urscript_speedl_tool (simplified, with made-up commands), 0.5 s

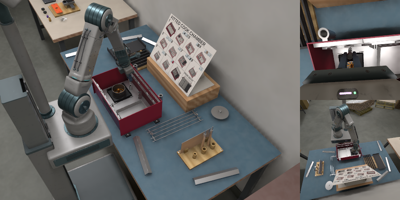R -126 1142 1225, 15 98 8, 50 -1 -87, 16. Base. Camera 1252, 0 74 68, 100 0 0

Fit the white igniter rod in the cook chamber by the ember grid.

speedl(in_tool([-0.002, -0.001, 0.025, 0.00, 0.00, 0.00]), a=5)
rq_move(255)
set_base([0.000, 0.000, 0.000])
